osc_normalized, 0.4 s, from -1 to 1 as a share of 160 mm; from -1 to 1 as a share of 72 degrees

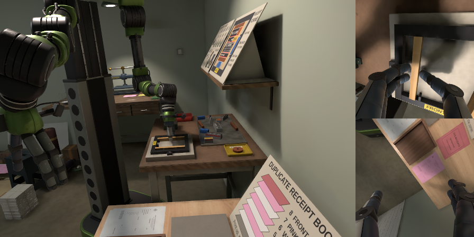R 529 -682 253, 0 0 -100, 100 0 0, 126, tips 0 -75 146, 12 74 147, -12 74 147. L 398 29 49, -14 24 -96, 47 -84 -28, 17, tips 0 18 145, 12 -17 147, -12 -17 147. Base. Camera 1013 -891 473, -50 82 -29, 86 50 -7

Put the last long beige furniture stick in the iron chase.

[0.003, -0.003, -0.003, 0.000, 0.000, 0.000, -1.00, 0.000, 0.000, 0.000, 0.000, 0.000, 0.000, 0.000, 0.000, 0.000, -0.053, 0.084, 0.007, 0.052, 0.025, 0.000, 0.71, 0.000, 0.000, 0.000, 0.000, 0.000, 0.000, 0.000, 0.000, 0.000, 0.000, 0.000, 0.000]
